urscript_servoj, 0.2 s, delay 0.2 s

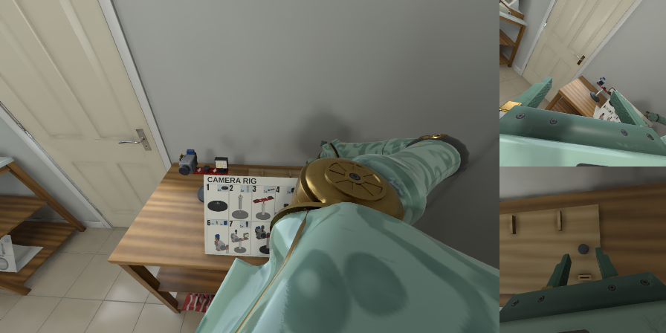R joints 97 129 -123 86 -112 40 12, 82 -767 117, 26 -38 -89, -83 -55 -1, 46. L joints -25 44 25 137 -86 43 -33, 370 249 344, 68 -73 -7, -64 -64 42, 110. Torso joints 456. Base. Head -63 38. Camera 71 -77 646, 36 -70 -62, -89 -46 0
servoj([1.6930, 2.2454, -2.1521, 1.4959, -1.9542, 0.6907, 0.2140]) # right
rq_move(148) # right
servoj([-0.4370, 0.7683, 0.4357, 2.3884, -1.5003, 0.7564, -0.5809]) # left
rq_move(0) # left
set_torso([0.456])
set_base([0.000, 0.000, 0.0000])
set_head([-1.0972, 0.6677])

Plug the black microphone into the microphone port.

servoj([1.7408, 2.2174, -2.2118, 1.4420, -1.9363, 0.6614, 0.2083]) # right
servoj([-0.4355, 0.7693, 0.4331, 2.3888, -1.5027, 0.7545, -0.5777]) # left
set_base([0.000, 0.000, 0.0003])
set_head([-1.0953, 0.6677])
